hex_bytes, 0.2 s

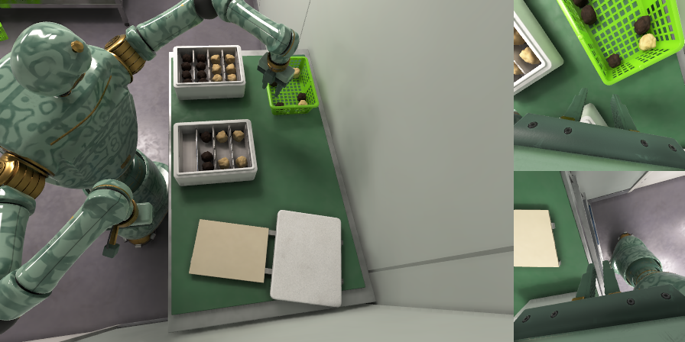R -248 763 169, 1 100 0, -99 1 -13, 14. L 118 753 658, -2 100 5, 81 5 -58, 42. Base. Camera 921, 8 91 41, 100 -9 0

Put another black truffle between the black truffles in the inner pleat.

800800800800800800DF69D98D79287B378F6519E1800800800
